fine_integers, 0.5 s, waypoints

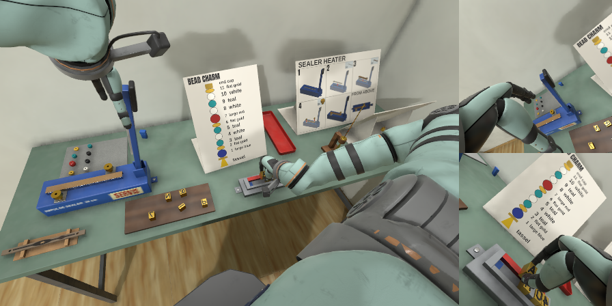R 341 -401 68, 18 -6 -98, 94 -30 18, 8, tips 13 25 104, 13 54 105, 5 38 53. L 434 -75 426, 0 0 -100, -100 0 0, 81, tips 13 10 103, 18 -89 104, 3 -90 105. Base. Camera 79 -50 661, 52 -40 -76, -59 -81 2
34093,-40063,6844,24152,17599,1640,818,1304,2531,10436,1258,5422,10536,528,3797,5289,43427,-7492,42619,-22215,22204,-4,8060,1269,1031,10332,1783,-8903,10426,341,-8952,10525,0,0,0

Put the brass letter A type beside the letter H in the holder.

34052,-40120,6393,24092,17558,1655,0,1381,3389,10204,1372,4593,10268,526,3800,5281,43417,-7493,42624,-22216,22204,-20,8060,1269,1031,10332,1784,-8903,10426,341,-8952,10525,4,-5,2
